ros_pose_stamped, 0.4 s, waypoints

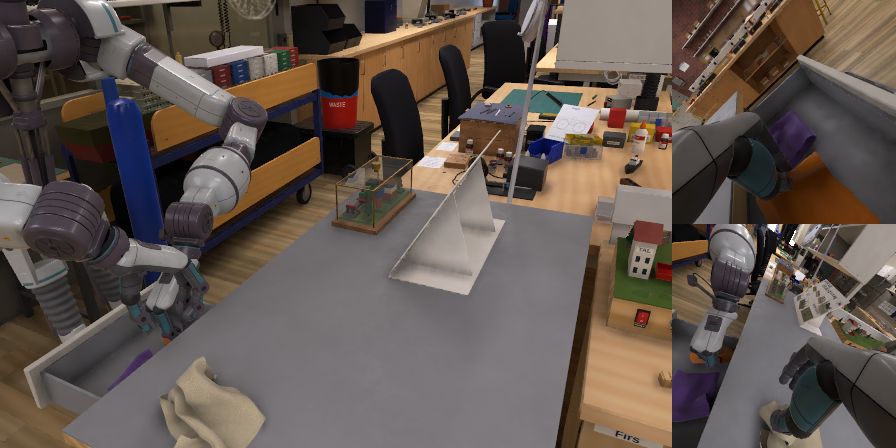R 691 -329 998, -1 -1 -100, 36 93 -1, 44, tips 21 26 153, 30 90 155, 6 91 154. L 537 -161 796, 17 8 -98, 1 100 8, 0, tips 20 -44 154, 27 -64 155, 6 -64 154. Base. Camera 1278 -839 1506, -41 80 -44, 90 44 -3
right_pose: {position: {x: 0.6909, y: -0.3286, z: 0.9984}, orientation: {x: -0.183, y: -0.983, z: 0.005, w: 0.003}}
right_gripper: {position: 0.0444}
right_thumb: {thumb_x: 0.0213, thumb_y: 0.0257, thumb_z: 0.1534}
right_index: {index_x: 0.0299, index_y: 0.0904, index_z: 0.1547}
right_middle: {middle_x: 0.0060, middle_y: 0.0906, middle_z: 0.1542}
left_pose: {position: {x: 0.5367, y: -0.1606, z: 0.7958}, orientation: {x: 0.007, y: 0.996, z: 0.041, w: 0.083}}
left_gripper: {position: 0.0000}
left_thumb: {thumb_x: 0.0200, thumb_y: -0.0441, thumb_z: 0.1538}
left_index: {index_x: 0.0266, index_y: -0.0636, index_z: 0.1549}
left_middle: {middle_x: 0.0063, middle_y: -0.0640, middle_z: 0.1541}
base: {forward: 0.0000, left: 0.0000, turn_left: 0.000}

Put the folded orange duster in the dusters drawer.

right_pose: {position: {x: 0.6909, y: -0.3284, z: 0.9986}, orientation: {x: -0.183, y: -0.983, z: 0.005, w: 0.003}}
right_gripper: {position: 0.0443}
right_thumb: {thumb_x: 0.0213, thumb_y: 0.0251, thumb_z: 0.1533}
right_middle: {middle_x: 0.0060, middle_y: 0.0905, middle_z: 0.1543}
left_pose: {position: {x: 0.5442, y: -0.1784, z: 0.7738}, orientation: {x: 0.006, y: 0.993, z: 0.043, w: 0.112}}
left_thumb: {thumb_x: 0.0234, thumb_y: -0.0681, thumb_z: 0.1457}
left_index: {index_x: 0.0284, index_y: -0.0469, index_z: 0.1480}
left_middle: {middle_x: 0.0067, middle_y: -0.0576, middle_z: 0.1511}
base: {forward: 0.0001, left: -0.0001, turn_left: 0.000}
